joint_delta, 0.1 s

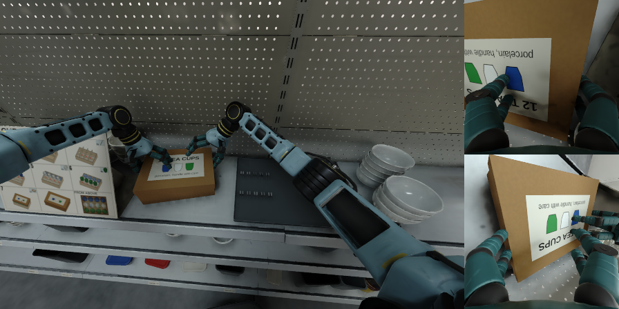R joints 69 8 -50 55 83 -82 -53, 592 34 112, -1 63 -78, 1 78 63, 100, tips 19 -58 131, 19 58 131, -19 58 131, -19 -59 131. L joints 104 34 -118 64 122 -73 -68, 591 220 84, 0 -22 -98, 0 98 -22, 99, tips 19 59 131, 19 -56 131, -19 -56 131, -19 59 131. Torso joints 767. Base. Head -8 42. Camera 135 -15 523, 73 -11 -67, -15 -99 0

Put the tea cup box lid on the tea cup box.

R494504506505506504497485t500511502i500499501m500500500r500511502 L495489498501496503509499t499500500i500499500m500498500r500498501 B500500500
